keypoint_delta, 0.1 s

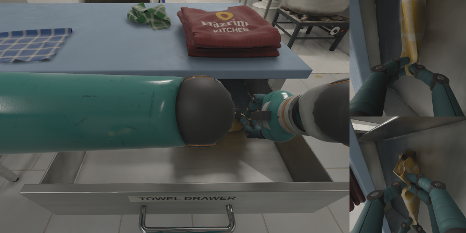R 178 299 286, -5 74 67, -2 67 -74, 0, tips 0 -9 145, 12 5 145, -12 4 145. L 33 301 285, 3 75 66, 1 66 -75, 0, tips 0 9 145, 12 -4 147, -12 -6 145. Base. Head 0 46. Camera 1047, 0 72 70, 100 0 0

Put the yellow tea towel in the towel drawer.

R500509494501503498501502497t500523486i500485492m500484492 L500509494500503496500503497t500476486i500519490m500516492 B500500500 E500499
